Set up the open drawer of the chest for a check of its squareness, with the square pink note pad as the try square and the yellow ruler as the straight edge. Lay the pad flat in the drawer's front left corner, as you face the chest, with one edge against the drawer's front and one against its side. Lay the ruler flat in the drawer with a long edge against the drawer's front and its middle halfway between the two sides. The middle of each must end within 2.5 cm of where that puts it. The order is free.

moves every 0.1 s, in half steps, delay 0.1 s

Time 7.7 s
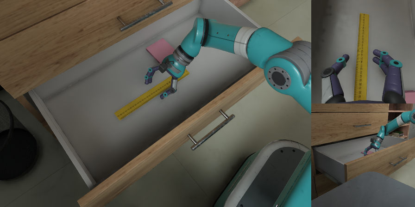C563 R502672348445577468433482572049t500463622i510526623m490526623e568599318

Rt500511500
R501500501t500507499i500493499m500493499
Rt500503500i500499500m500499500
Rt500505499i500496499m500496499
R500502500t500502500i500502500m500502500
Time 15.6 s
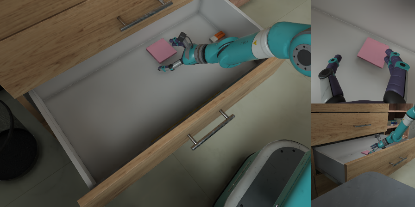C563 R513670380430558542543487589096t500444622i510555623m490555623e574586320

R484496547499538504500
R486498542499536504500
R487498535500528503500
R493498527500520503500
R496498516500512500500
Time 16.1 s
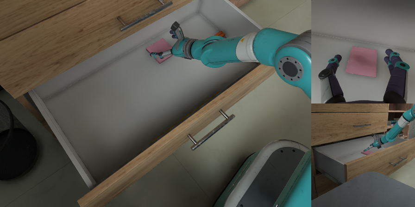C563 R510669391443556559567490574096t500444622i510555623m490555623e569591318

R497500506500506500500
R499498501
hold
hold
hold
R500514500
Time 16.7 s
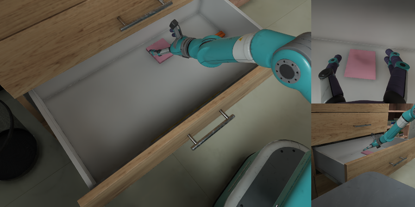C563 R509669392445556562570491571096t500444622i510555623m490555623e568593317

R499528499
R499536499
R500534497
R499528499
R499520499
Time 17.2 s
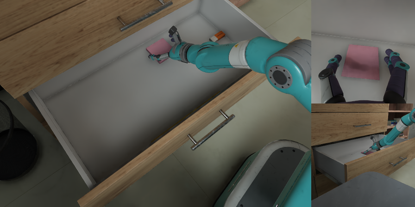C563 R509676392445556562570491571096t500444622i510555623m490555623e568598318

R500512500
hold
hold
Rt500505500i500496500m500496500
Rt500513500i500488500m500488500
Ri500488500m500488500
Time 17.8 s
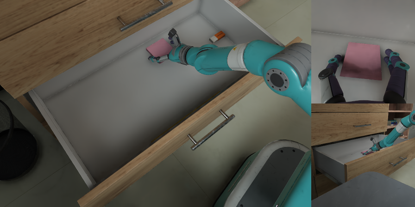C563 R509678392445556562570491571093t500446622i510553623m490553623e568601318

Rt500510500i500488500m500488500
Rt500499501i500495500m500501500
Rt500495500i500499500m500499500
Rt500500501i500499500m500496500
Rt500505501i500496500m500492500
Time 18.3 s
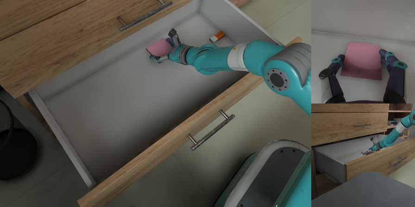C563 R509678392445556562570491571078t500451622i510541623m490546623e568601318

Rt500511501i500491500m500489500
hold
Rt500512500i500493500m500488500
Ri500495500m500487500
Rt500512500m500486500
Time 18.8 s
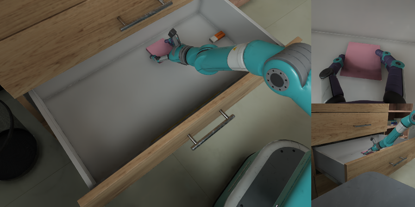C563 R509678392445556562570491571070t500453623i510532623m490544623e568601318

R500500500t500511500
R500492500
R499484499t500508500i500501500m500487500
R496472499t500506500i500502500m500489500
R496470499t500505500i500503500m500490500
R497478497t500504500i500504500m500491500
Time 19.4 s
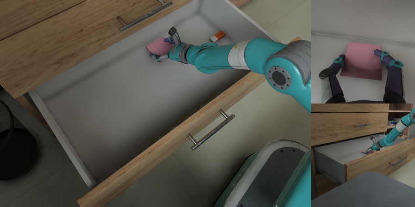C563 R509675392445556562570491571070t500454622i510530623m490545623e567598318

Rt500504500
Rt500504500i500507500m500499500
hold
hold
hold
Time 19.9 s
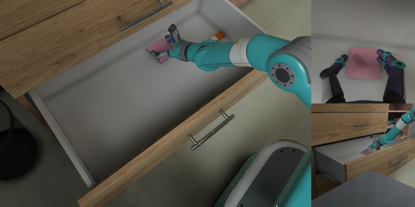C563 R509672391445556562570491571064t500459622i510537623m490538623e567595317

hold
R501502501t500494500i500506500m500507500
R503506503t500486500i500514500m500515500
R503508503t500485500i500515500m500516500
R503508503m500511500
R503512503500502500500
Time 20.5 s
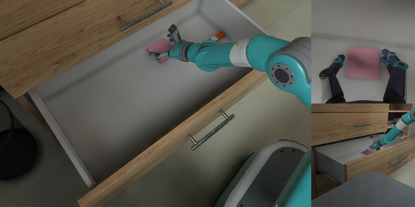C563 R509673392445556562570491571087t500449623i510550624m490550623e568596318

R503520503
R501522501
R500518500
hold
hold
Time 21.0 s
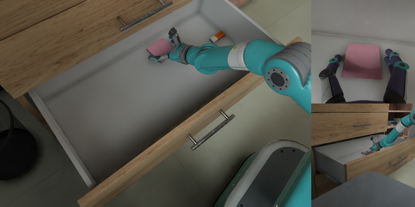C563 R509678392445556562570491570096t500444622i510554623m490555623e568600318

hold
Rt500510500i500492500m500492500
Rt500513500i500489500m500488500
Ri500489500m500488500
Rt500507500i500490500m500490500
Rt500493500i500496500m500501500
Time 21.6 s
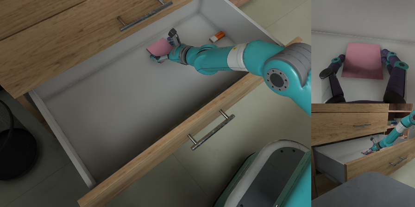C563 R509678392445556562570491570078t500454622i510545623m490546623e567601318

Rt500494500i500501500m500499500
Rt500500501i500499500m500497501
Rt500509501i500494500m500491501
Rt500512500i500491499m500489500
Ri500492500
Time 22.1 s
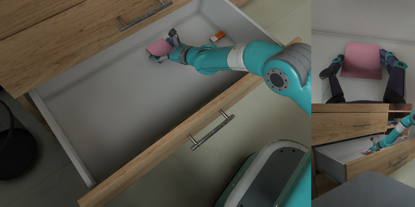C563 R509678392445556562570491570077t500451623i510540623m490544623e568601318

Rt500510500i500494500m500488500
Rt500510500i500496500m500486500
Ri500496500m500485500
hold
hold
R494500489501494501500t500509500i500500499m500487500
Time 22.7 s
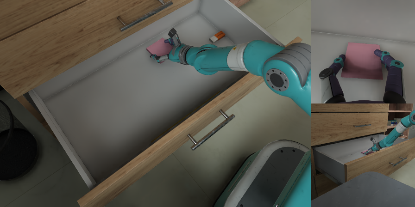C563 R509678392445556562570491570069t500454622i510530623m490545623e567601318

R489500474500488500500t500507500i500502500m500488500
R482500456500480500500t500506500i500503500m500489500
R476500445500474500500t500504500i500504500m500490500
R469500432500468500500
R465500425499464501500m500491500
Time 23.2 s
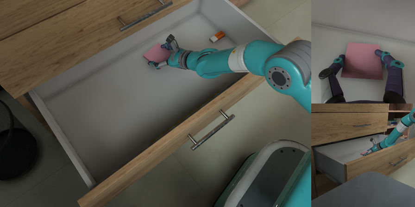C563 R506678384438556555561490579070t500454622i510532623m490545623e567597317

R466500421499462501500t500507501i500500501m500489500
R466500421500460500500t500508501i500499500
R464500421500460500500t500509501i500498500m500488500
R464500423500460500500i500498500
R465500425500460500500
